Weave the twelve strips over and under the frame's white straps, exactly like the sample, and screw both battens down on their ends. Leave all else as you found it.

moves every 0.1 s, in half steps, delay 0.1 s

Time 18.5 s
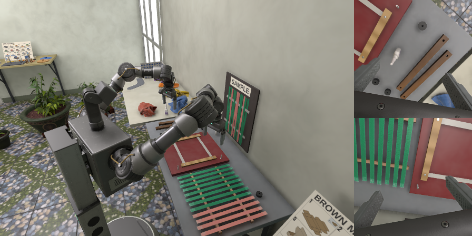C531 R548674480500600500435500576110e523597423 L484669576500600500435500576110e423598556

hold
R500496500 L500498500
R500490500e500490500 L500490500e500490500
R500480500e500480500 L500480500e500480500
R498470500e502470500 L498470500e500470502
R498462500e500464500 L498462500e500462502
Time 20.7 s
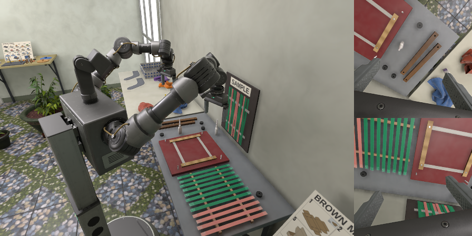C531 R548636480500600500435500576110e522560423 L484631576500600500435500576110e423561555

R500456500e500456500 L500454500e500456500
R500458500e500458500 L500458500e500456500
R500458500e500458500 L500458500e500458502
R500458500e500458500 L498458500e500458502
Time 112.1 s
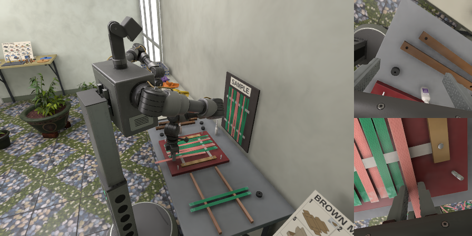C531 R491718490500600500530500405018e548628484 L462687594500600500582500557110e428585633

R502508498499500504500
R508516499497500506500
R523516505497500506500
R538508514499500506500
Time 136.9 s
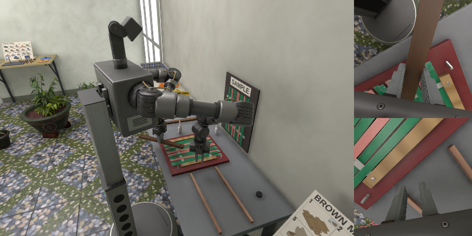C531 R529708470500600500597500477021e566608431 L470708523500600500542500591027e494615572

B500500451
B500500469
hold
R499498508
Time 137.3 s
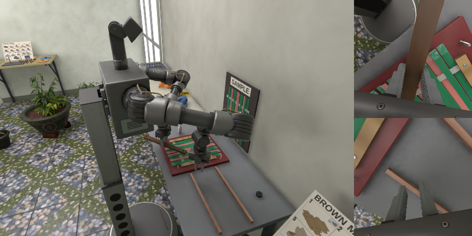C531 R527708454500600500593500464021e557608411 L476708514500600501554500584027e506615561

hold
L500500502
hold
hold
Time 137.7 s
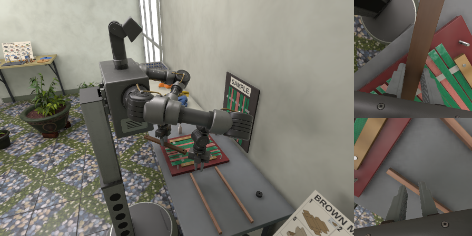C531 R527708455500600500593500464021e557608411 L476708515500600500554500584027e506615562

hold
hold
R508500497500502500500 L508502497500514500500
R522500489500506500500 L518504488500532500500
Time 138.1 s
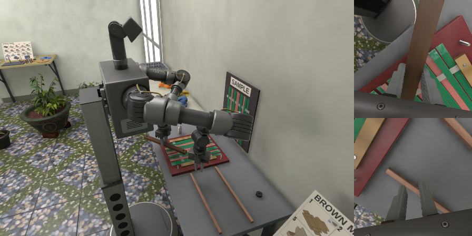C531 R527708455500600500593500464021e557608411 L476708515500600501554500584027e506615562

R544500476500510500500 L525506481500546500500
R564500465500514500500 L529506478500554500500
R572500462500518500500 L531508478498556500500
R572500466500518500500 L531510480498556500500
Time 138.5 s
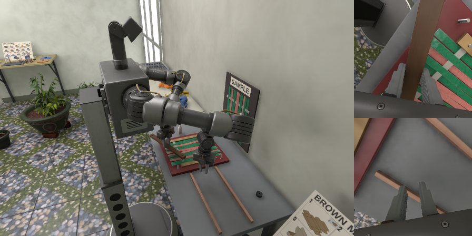C531 R535708451500600500591500458021e556606403 L480709512500600501576500564027e506615560

R554500473500514500500 L526512486498550500500
R533500482500508500500 L522510489500540498500e504494484
R515500492 L511506494500522498500
hold
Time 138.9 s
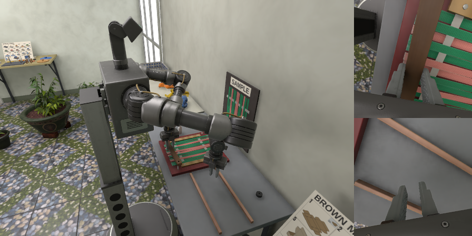C531 R546708445500600500586500449021e554604395 L486712508500600500594500534027e507614558

hold
L500498502500500500500
hold
hold
